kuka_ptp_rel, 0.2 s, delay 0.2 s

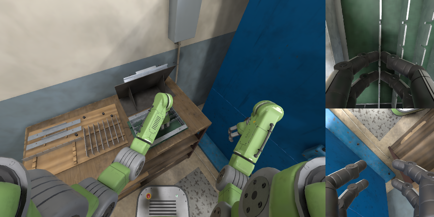R joints 35 -18 60 73 110 159 -2, 384 -410 107, 0 0 -100, 22 97 0, 40, tips 18 -28 146, 18 28 147, -18 28 147, -18 -28 147. L joints -26 6 36 62 129 132 6, 501 9 42, 3 3 -100, 87 48 4, 0, tips 19 6 146, 18 -7 146, -18 -6 146, -18 6 146. Torso joints 786. Base. Head 0 53. Camera 97 8 765, 60 0 -80, 0 -100 0

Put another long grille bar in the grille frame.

R: PTP_REL {A1 0.01, A2 -0.06, A3 0.05, A4 0.03, A5 -0.01, A6 0.01, A7 -0.02}
R: GRIP(40.1)
L: PTP_REL {A1 0.00, A2 -0.06, A3 0.04, A4 0.05, A5 -0.02, A6 0.03, A7 -0.02}
L: GRIP(4.5)
L: SET_thumb({thumb_x 0.0, thumb_y 3.2, thumb_z -0.8})
L: SET_index({index_x 0.0, index_y -3.3, index_z -0.9})
L: SET_middle({middle_x 0.0, middle_y -3.2, middle_z -0.9})
L: SET_ring({ring_x 0.0, ring_y 3.3, ring_z -0.7})
